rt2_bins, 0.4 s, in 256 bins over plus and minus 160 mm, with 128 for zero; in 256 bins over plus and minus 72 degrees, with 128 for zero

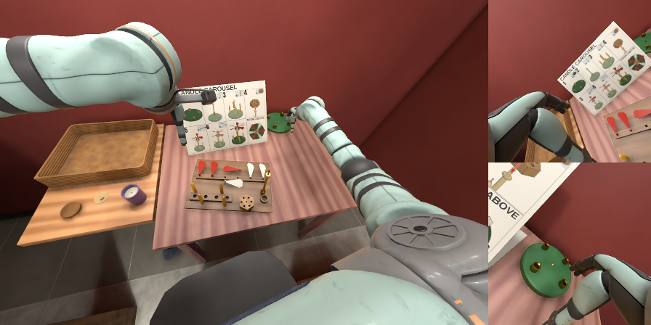R 642 -486 93, 13 -5 -99, 93 -34 14, 81, tips 13 -10 103, 18 89 104, 3 90 105. L 467 -2 335, 0 0 -100, -100 0 0, 81, tips 13 10 103, 18 -89 104, 3 -90 105. Camera 131 -30 605, 55 -24 -80, -35 -94 4

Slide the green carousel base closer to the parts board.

0 154 159 103 127 126 132 0 128 128 128 128 128 128 128 128 128 128 128 128 128 128 128 0 128 128 128 128 128 128 128 128 128
